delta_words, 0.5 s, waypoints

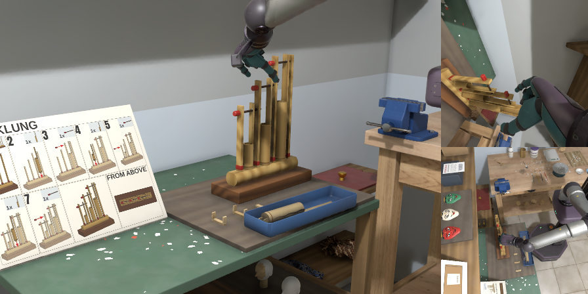R 103 197 1429, 49 71 51, -70 -3 72, 54, tips 16 -1 124, 15 93 125, 6 43 74, -10 40 66, -21 39 60. Camera 537, 0 26 97, 100 -1 0

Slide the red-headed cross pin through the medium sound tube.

R right 32 up 31 near 113 tipaway 0 open 3t499498500i499502500m500500500r500500500l500500500
